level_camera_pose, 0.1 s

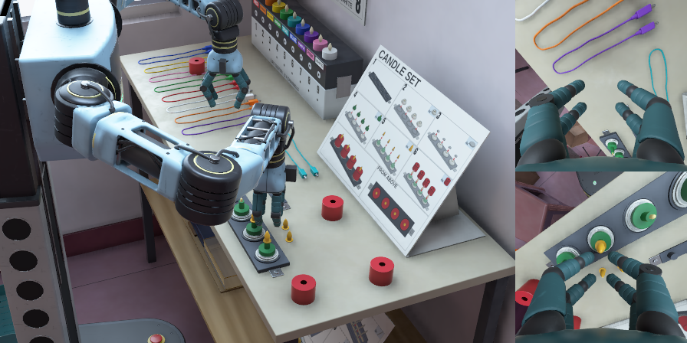R 24 952 1255, 0 100 0, 15 0 99, 17, tips 18 -17 131, 19 17 131, -19 15 131, -19 -15 131. L -77 904 1660, 0 100 0, 100 0 -9, 44, tips 19 30 131, 19 -30 131, -19 -30 131, -19 30 131. Base. Camera 1015, 0 56 83, 100 0 0
R506738564500600500515500599017t500500500i500500500m500500500r500500500 L481726665500600500600500491044t500500500i500500500m500500500r500500500 B500500500

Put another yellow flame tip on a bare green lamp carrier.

R519741562500600500529500596017m500501500r500499500 L481726665500600500600500491043
